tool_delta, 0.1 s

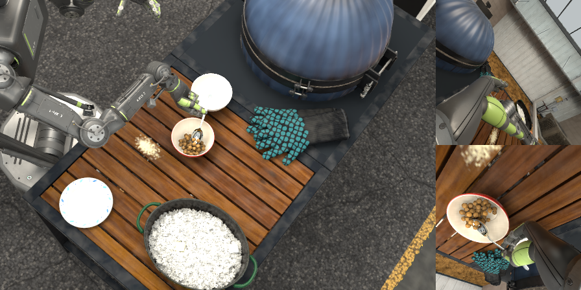R 81 1685 874, 90 23 -38, -16 96 22, 0, tips 15 38 124, 24 52 125, 6 50 124, -10 43 56, -22 42 51. L -140 1432 1084, 8 3 -100, -100 -5 -8, 96, tips 15 12 123, 21 -106 124, 4 -106 125, -13 -107 122, -28 -104 102. Camera 2546, 7 91 41, 100 -8 0

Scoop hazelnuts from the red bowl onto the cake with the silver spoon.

R500503501506505484500t500511496i498495498m500498498r500500500l500500500 L500500500500500500500
